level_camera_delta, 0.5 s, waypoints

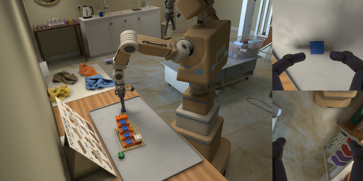R 231 462 1719, 0 100 0, -58 0 -81, 126, tips 0 -74 146, 0 74 147. L -149 780 1158, 0 100 0, 17 0 -99, 44, tips 0 30 130, 0 -30 130. Base. Camera 814, -4 50 87, 100 8 0

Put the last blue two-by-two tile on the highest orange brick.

R500500500t500500500i500500500 L500533500500500500501t500501501i500500500 B500500500
